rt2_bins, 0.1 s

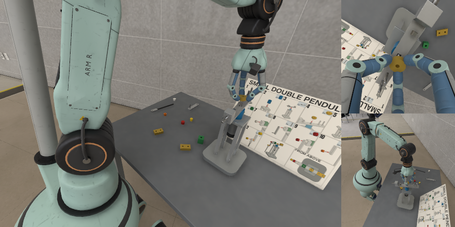R 391 -191 301, 7 -10 -99, 0 99 -10, 22, tips 0 -20 147, 16 9 146, -17 9 147. Base. Camera -110 -336 529, 61 56 -56, 70 -72 4

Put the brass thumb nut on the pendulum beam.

0 129 128 127 128 128 128 242 128 128 128 128 128 128 128 128 128 128 128 128
